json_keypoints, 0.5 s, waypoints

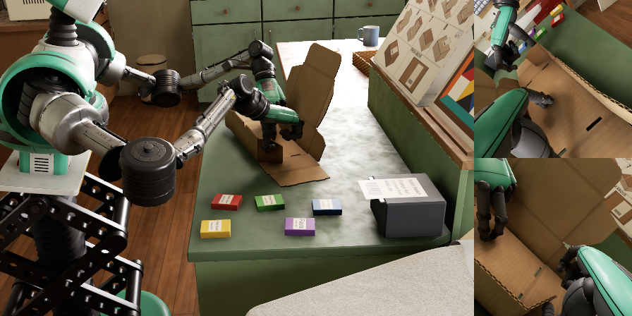R 570 -91 44, 16 7 -98, 91 36 17, 31, tips 15 15 108, 16 78 108, 6 44 74, -10 40 66, -22 39 60. L 559 111 15, 3 -3 -100, -1 100 -3, 96, tips 15 13 123, 24 -106 124, 6 -106 126, -10 -40 66, -21 -39 60. Base. Camera 337 -1266 567, 9 90 -42, 99 -12 -5
{"right": {"points": [551.4, -99.1, 162.7, 546.8, -100.0, 40.0, 593.9, -81.3, 48.9], "thumb": [15.4, 14.7, 107.6], "index": [15.9, 78.5, 107.6], "middle": [6.2, 43.7, 74.1], "ring": [-9.9, 40.4, 66.0], "little": [-21.5, 38.9, 59.9]}, "left": {"points": [555.7, 114.6, 135.2, 558.9, 169.5, 13.8, 559.8, 53.5, 16.9], "thumb": [14.6, 13.3, 122.6], "index": [23.9, -106.0, 124.2], "middle": [6.3, -106.2, 125.5], "ring": [-9.8, -40.0, 66.3], "little": [-21.2, -38.6, 59.7]}, "base": [0.0, 0.0, 0.000]}

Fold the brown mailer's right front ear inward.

{"right": {"points": [558.5, -45.1, 162.7, 555.0, -45.5, 40.2, 600.0, -27.6, 48.8], "thumb": [16.3, 16.7, 106.6], "index": [15.9, 78.4, 107.6], "middle": [6.2, 43.5, 73.2], "ring": [-9.9, 40.7, 65.8], "little": [-20.8, 38.9, 59.6]}, "left": {"points": [556.9, 108.7, 117.6, 557.7, 167.3, -0.5, 557.6, 58.3, -4.2], "thumb": [15.5, 11.8, 122.9], "index": [23.8, -105.9, 124.3], "middle": [7.8, -101.3, 128.6], "ring": [-10.0, -40.1, 66.6], "little": [-21.1, -39.5, 59.3]}, "base": [0.1, 0.1, 0.000]}
